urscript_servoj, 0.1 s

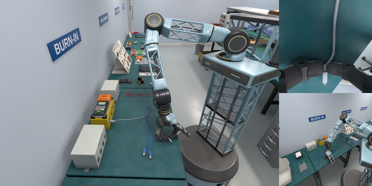R joints 39 78 50 117 -85 36 -101, 566 116 6, -7 26 -96, -98 18 12, 3, tips 0 -15 157, 30 115 165, 0 11 160, -30 115 165. Torso joints 657. Base. Camera 990 620 756, -35 -76 -55, -90 43 -2
servoj([0.6798, 1.3579, 0.8801, 2.0495, -1.4821, 0.6318, -1.7686])
rq_move(250)
set_thumb([0.000, -0.015, 0.157])
set_index([0.030, 0.115, 0.165])
set_middle([0.000, 0.011, 0.160])
set_ring([-0.030, 0.115, 0.165])
set_torso([0.657])
set_base([0.000, 0.000, 0.0000])

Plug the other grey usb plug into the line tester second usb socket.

servoj([0.6808, 1.3594, 0.8786, 2.0486, -1.4819, 0.6315, -1.7705])
rq_move(232)
set_thumb([0.000, -0.019, 0.158])
set_index([0.030, 0.125, 0.157])
set_middle([0.000, 0.018, 0.160])
set_ring([-0.030, 0.125, 0.157])
set_base([0.000, 0.000, -0.0002])
